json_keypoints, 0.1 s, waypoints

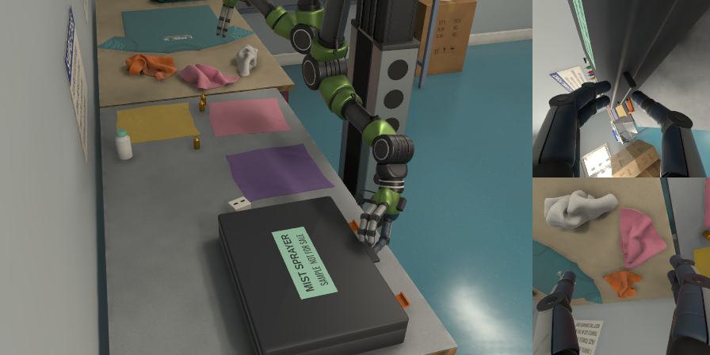R 278 -549 243, 18 -29 -94, 36 91 -21, 126, tips 0 -75 146, 12 74 147, -12 74 147. L 127 596 74, 59 69 -42, -50 -10 -86, 29, tips 0 23 145, 12 -23 146, -12 -23 146. Base. Camera 563 1454 884, -18 -81 -56, -98 22 0
{"right": {"points": [256.0, -514.3, 356.1, 251.4, -615.1, 258.4, 303.7, -482.1, 227.9], "thumb": [0.0, -74.9, 145.6], "index": [11.5, 73.6, 146.7], "middle": [-11.5, 73.7, 146.7]}, "left": {"points": [56.1, 513.8, 124.9, 114.5, 593.9, 52.9, 139.0, 598.9, 95.2], "thumb": [0.0, 23.4, 145.2], "index": [11.5, -22.7, 146.2], "middle": [-11.5, -22.9, 146.2]}, "base": [0.0, 0.0, 0.000]}

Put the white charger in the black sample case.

{"right": {"points": [256.2, -514.3, 356.0, 251.5, -615.0, 258.1, 304.5, -482.2, 228.0]}, "left": {"points": [66.0, 517.8, 123.0, 127.5, 598.5, 56.6, 145.3, 602.3, 87.2], "thumb": [0.0, 13.4, 142.1], "index": [11.5, -15.7, 144.2], "middle": [-11.5, -14.9, 144.2]}}
